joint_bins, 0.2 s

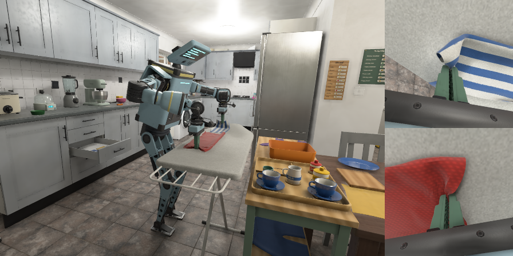R joints 73 79 -71 105 82 -76 26, 401 -457 893, 1 5 -100, -1 -100 -5, 4. L joints 91 36 -85 115 75 -97 79, 406 152 933, 1 10 -99, 1 -99 -10, 3. Torso joints 475. Base. Camera 734 -1431 1207, -34 92 -20, 94 35 3

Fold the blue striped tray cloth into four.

128 128 128 128 128 128 128 0 154 95 108 112 145 116 148 0 128 128 128 128
